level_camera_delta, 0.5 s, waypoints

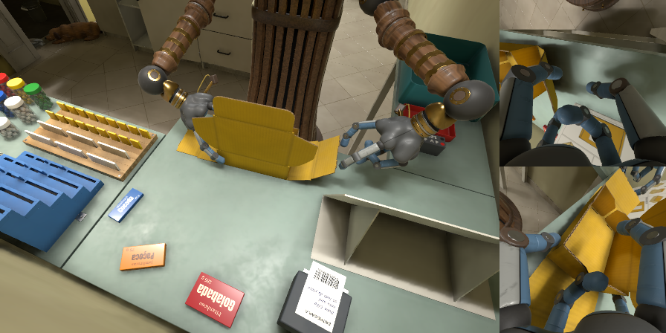R -54 620 562, 79 56 -24, -31 3 -95, 146, tips 0 -64 176, 90 0 179, 0 102 178, 26 0 113. L 316 593 437, -49 87 8, 78 39 49, 65, tips 0 22 179, 62 0 179, 0 -62 179, 26 0 113. Base. Camera 1463, 1 82 58, 100 -1 0

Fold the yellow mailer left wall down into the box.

R500500500500500500485t500507499i500500500m500489502r500500500 L459494512507501525501t500500500i500500500m500500500r500500500
